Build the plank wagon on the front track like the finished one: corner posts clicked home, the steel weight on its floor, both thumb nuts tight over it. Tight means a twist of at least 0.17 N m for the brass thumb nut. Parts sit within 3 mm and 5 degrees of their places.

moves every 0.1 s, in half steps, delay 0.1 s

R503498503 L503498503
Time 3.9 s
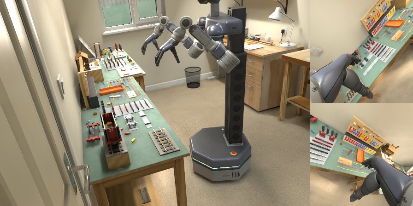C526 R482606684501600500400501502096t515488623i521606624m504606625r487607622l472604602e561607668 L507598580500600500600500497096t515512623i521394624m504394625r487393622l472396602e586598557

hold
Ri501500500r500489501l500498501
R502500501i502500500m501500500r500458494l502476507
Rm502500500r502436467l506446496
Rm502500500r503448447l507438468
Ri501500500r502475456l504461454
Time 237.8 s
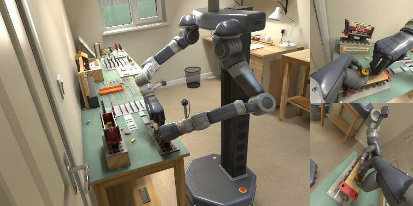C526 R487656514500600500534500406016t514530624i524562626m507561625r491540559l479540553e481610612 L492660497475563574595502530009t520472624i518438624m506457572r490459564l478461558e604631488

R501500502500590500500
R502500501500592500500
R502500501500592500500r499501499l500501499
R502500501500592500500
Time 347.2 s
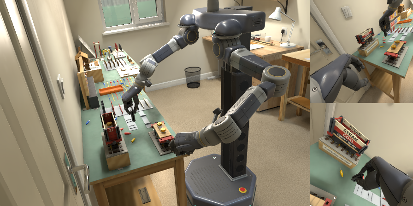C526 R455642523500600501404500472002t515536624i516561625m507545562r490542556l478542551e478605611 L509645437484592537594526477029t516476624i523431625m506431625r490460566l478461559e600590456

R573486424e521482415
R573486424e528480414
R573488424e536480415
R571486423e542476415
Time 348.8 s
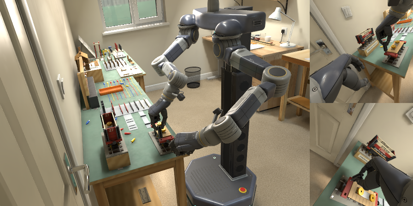C526 R488646486500600500404500473002t515536624i516561625m507545562r490542556l478542551e498599572 L509645437484592537594526477029t516476624i523431625m506431625r490460566l478461559e600590456

R503502503499500504500
R505504504500500506500
R505508504
R503510503499500504500
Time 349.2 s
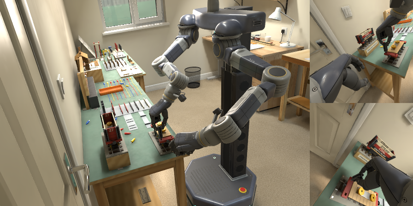C526 R488647487498600500404498473002t515536624i516561625m507545562r490542556l478542551e499599571 L509645437484592537594526477029t516476624i523431625m506431625r490460566l478461559e600590456

R503514503
R503514503
R501508504
hold
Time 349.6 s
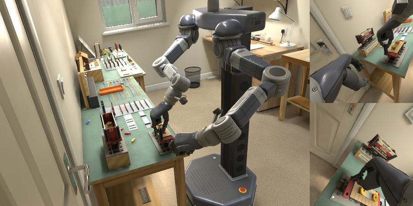C526 R488650487497600500404497473002t515536624i516561625m507545562r490542556l478542551e499601572 L509645437484592537594526477029t516476624i523431625m506431625r490460566l478461559e600590456

hold
hold
Rt501507498i501494498
Rt500499500i500499500
R501498502t500498500i500501500
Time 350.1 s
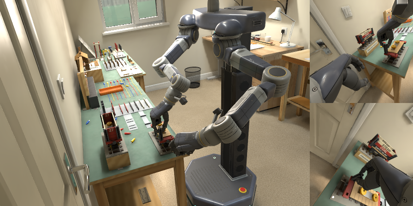C526 R488650487497600500404497473002t515536624i515561625m507545562r490542556l478542551e499601572 L509645437484592537594526477029t516476624i523431625m506431625r490460566l478461559e600590456

Rt500497500i500502500
Rt500497500i500504500
Rt500493500i500506500m500500502r500499502l500499501
Rm500497504r500497503l501497503
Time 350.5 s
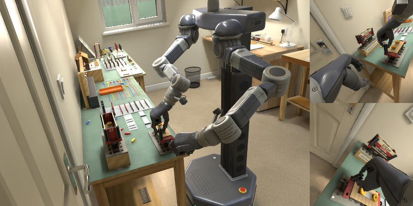C526 R488650487497600500404497474007t515532624i515564625m507545562r490542556l478542551e499601572 L509645437484592537594526477029t516476624i523431625m506431625r490460566l478461559e600590456

Rt500495500i500502500m500499508r500498506l500499504
Rm500498508r500499504l501497504
Rm499500506r500500503l500499506
Rm499500504r500500502
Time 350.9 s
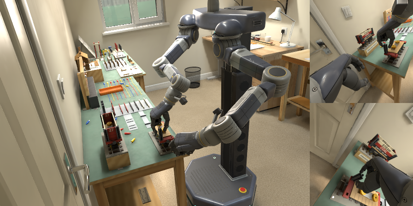C526 R488650487497600500404497474014t515526624i515568625m507543570r490540561l478540555e499601572 L509645437484592537594526477029t516476624i523431625m506431625r490460566l478461559e600590456

R501496502r500500502
R501486502i499500500m500501502r500500502
R501470502r500500502
R498454506r500500502
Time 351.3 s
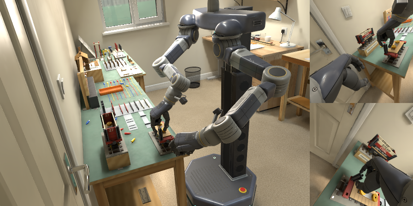C526 R488649487497600500404497473015t515526624i515568625m506543573r490540564l478539559e499601572 L509645437484592537594526477029t516476624i523431625m506431625r490460566l478461559e600590456

R495442511r500500502e486474498
R482448524e474476511
R468468543
R452488563501500498500
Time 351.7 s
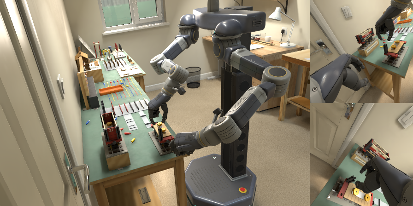C526 R486639489496600500404497473015t515526624i515568625m506544574r490540566l478539559e495596573 L509645437484592537594526477029t516476624i523431625m506431625r490460566l478461559e600590456

R440500576
R432504582
R431508584e459518582
R433508584e463512583
